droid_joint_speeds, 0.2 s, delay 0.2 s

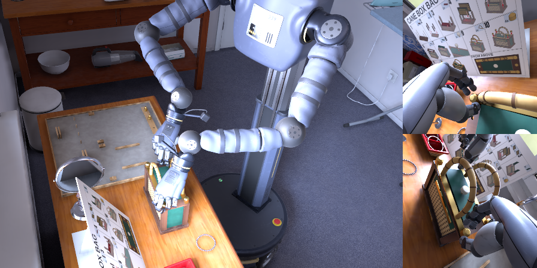R joints 55 29 -93 99 20 -59 71, 505 -39 149, 0 0 -100, 95 30 0, 21, tips 16 29 124, 24 65 126, 6 65 125, -10 40 65, -22 40 58. L joints 43 12 -55 67 9 -67 60, 650 96 148, 0 0 -100, -98 -22 0, 21, tips 15 -29 124, 24 -65 125, 6 -65 125, -10 -40 66, -21 -39 59. Torso joints 900. Base. Camera 1247 684 1202, -58 -46 -67, -68 73 9

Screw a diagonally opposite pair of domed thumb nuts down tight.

[0.00, -0.01, 0.00, 0.00, 0.00, 0.00, 0.00, 0.88, 0.000, 0.015, 0.000, 0.000, -0.015, 0.000, 0.000, -0.015, 0.000, 0.000, 0.000, 0.000, 0.000, 0.000, 0.000, 0.00, 0.00, 0.00, 0.00, 0.00, 0.00, 0.00, 0.88, 0.000, -0.020, 0.000, 0.000, 0.015, 0.000, 0.000, 0.015, 0.000, 0.000, 0.000, 0.000, 0.000, 0.000, 0.000, 0.000, 0.000, 0.000, 0.00]
